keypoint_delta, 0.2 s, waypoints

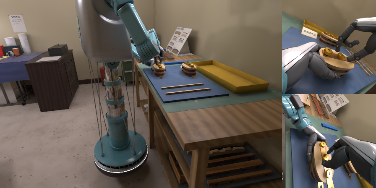R 113 308 1211, 1 100 0, 64 0 77, 17, tips 15 25 125, 15 70 126, 6 43 73. L 114 365 1230, 11 31 -95, -99 -6 -13, 71, tips 16 -3 124, 22 -90 125, 4 -88 125. Base. Camera 1266, -2 41 91, 100 5 0

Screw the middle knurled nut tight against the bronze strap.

R502499500529501487466501512t500500500i500499500m500500501 L501501500513500502484502499t503484500i500512500m498503500 B500500500
